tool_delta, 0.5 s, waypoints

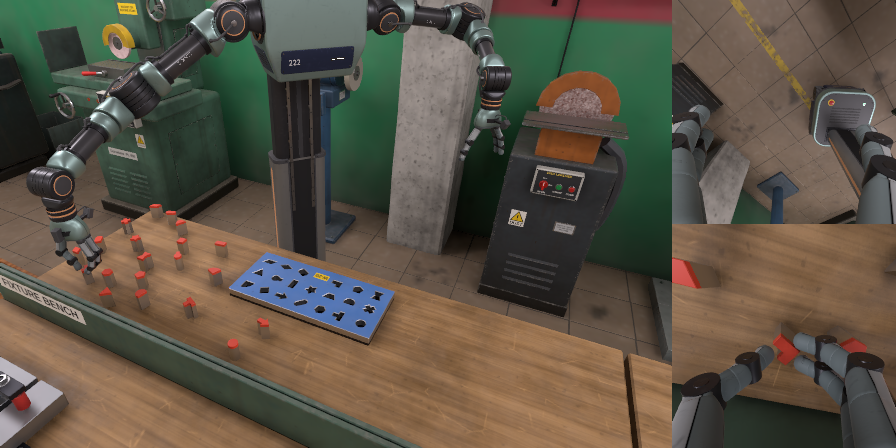R -644 676 873, 1 100 0, 99 -1 -15, 17, tips 0 -18 145, 12 17 147, -12 17 147. L 472 539 1297, 0 100 0, -91 0 -41, 126, tips 0 75 145, 12 -74 147, -12 -74 147. Base. Camera 730, 0 53 85, 100 0 0

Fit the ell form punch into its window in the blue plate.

R499501514501499500483t500506499i500494499m500494499 L500500500 B500500500
